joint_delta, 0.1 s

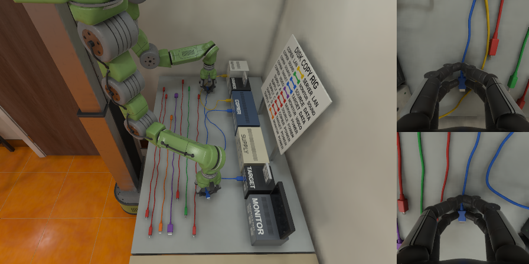R joints 33 0 0 101 135 128 88, 366 -378 815, -1 3 -100, 97 23 0, 0, tips 18 -5 145, 18 5 146, -18 11 145, -18 -15 146. L joints 12 -22 35 83 141 119 128, 393 258 817, 0 -2 -100, -100 0 0, 0, tips 18 0 146, 18 -8 147, -18 -14 145, -18 12 145. Torso joints 795. Base. Camera 305 -777 1677, 3 63 -77, 100 -1 2

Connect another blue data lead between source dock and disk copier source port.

R498493512516479534480500t500531478i500457463m500456467r500547466 L496490517511485527489501t500467474i500548460m500545468r500456467 B500500500
